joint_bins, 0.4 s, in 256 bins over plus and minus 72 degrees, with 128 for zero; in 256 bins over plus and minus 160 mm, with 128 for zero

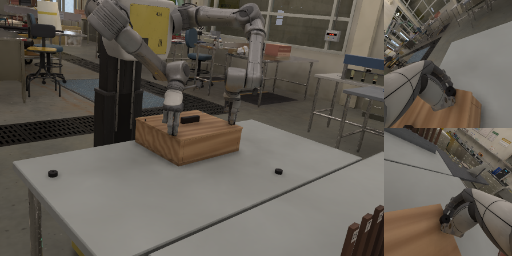R joints 81 43 -110 125 47 -94 157, 550 -161 125, 2 -2 -100, 68 -73 3, 24, tips 15 31 135, 26 72 136, 7 71 135, -11 44 65. L joints 94 28 -125 73 -61 84 0, 549 163 125, -2 2 -100, 68 -74 -3, 25, tips 15 -29 134, 26 -71 136, 6 -70 135, -10 -44 65. Torso joints 796. Base. Camera 1502 -965 529, -70 65 -30, 66 75 10

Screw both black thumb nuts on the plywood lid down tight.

130 136 116 134 100 147 104 96 127 122 127 128 132 128 128 133 128 128 127 131 122 133 131 121 144 130 147 81 127 131 128 128 124 128 128 124 128 128 128 129 128 128 128 128
